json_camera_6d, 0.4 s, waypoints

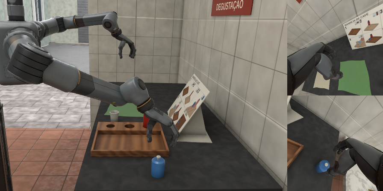R 64 165 950, -4 96 29, 99 8 -11, 65, tips 17 6 124, 27 88 125, 6 88 125, -16 89 121. L -101 -239 1534, -4 96 29, -88 11 -47, 58, tips 17 -10 124, 27 -84 125, 6 -84 125, -16 -85 121. Base. Camera 577, 4 -96 -29
{"right": {"position": [0.064, 0.165, 0.950], "rotation": [0.124, -0.284, 0.951, 0.991, 0.076, -0.106], "gripper": 0.065, "thumb": [0.017, 0.006, 0.124], "index": [0.027, 0.088, 0.125], "middle": [0.006, 0.088, 0.125], "ring": [-0.016, 0.089, 0.121]}, "left": {"position": [-0.101, -0.239, 1.534], "rotation": [0.478, 0.267, -0.837, -0.878, 0.106, -0.468], "gripper": 0.058, "thumb": [0.017, -0.010, 0.124], "index": [0.027, -0.084, 0.125], "middle": [0.006, -0.084, 0.125], "ring": [-0.016, -0.085, 0.121]}, "base": [0.000, 0.000, 0.000]}

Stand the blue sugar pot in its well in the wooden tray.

{"right": {"position": [0.068, 0.167, 0.952], "rotation": [0.123, -0.282, 0.951, 0.991, 0.079, -0.105], "gripper": 0.066, "thumb": [0.017, 0.006, 0.124], "index": [0.027, 0.088, 0.125], "middle": [0.006, 0.088, 0.125], "ring": [-0.017, 0.089, 0.121]}, "left": {"position": [-0.097, -0.236, 1.537], "rotation": [0.478, 0.268, -0.836, -0.877, 0.101, -0.469], "gripper": 0.058, "thumb": [0.017, -0.010, 0.124], "index": [0.027, -0.084, 0.125], "middle": [0.006, -0.084, 0.125], "ring": [-0.016, -0.084, 0.121]}, "base": [0.000, 0.000, -0.003]}
